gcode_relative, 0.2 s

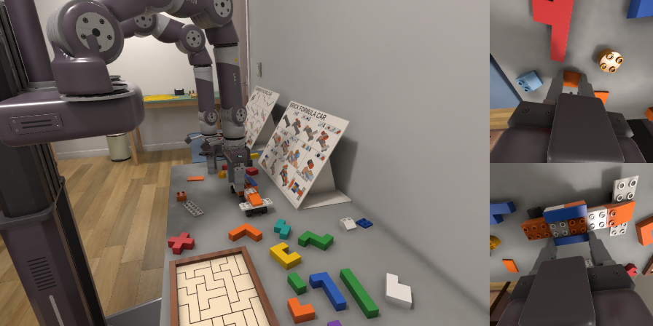R 390 -73 69, -1 0 -100, -11 -99 0, 63. L 401 205 13, 0 0 -100, -50 -87 0, 31. Base. Camera 91 -806 447, 38 85 -37, 91 -42 -3

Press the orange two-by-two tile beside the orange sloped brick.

T1 G91 G1 X0.2 Y0.1 Z0.3 A0.0 B0.0 C0.0 S78.1
T2 G91 G1 X0.0 Y0.0 Z0.0 A0.0 B0.0 C0.0 S0.0
